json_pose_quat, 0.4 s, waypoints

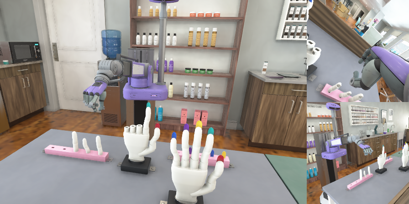R 760 -146 1028, 26 -5 -96, 94 -21 26, 12, tips 18 26 104, 18 69 105, 6 36 86, -9 32 78, -18 32 70. Base. Camera 1468 64 1317, -95 3 -32, 2 100 3
{"arm": {"position": [0.760, -0.146, 1.028], "rotation": [0.101, 0.773, 0.620, 0.085], "gripper": 0.012, "thumb": [0.018, 0.026, 0.104], "index": [0.018, 0.069, 0.105], "middle": [0.006, 0.036, 0.086], "ring": [-0.009, 0.032, 0.078], "little": [-0.018, 0.032, 0.070]}, "base": [0.000, 0.000, 0.000]}

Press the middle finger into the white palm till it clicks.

{"arm": {"position": [0.727, -0.265, 0.941], "rotation": [0.125, 0.764, 0.624, 0.104], "ring": [-0.009, 0.031, 0.077], "little": [-0.018, 0.033, 0.071]}}
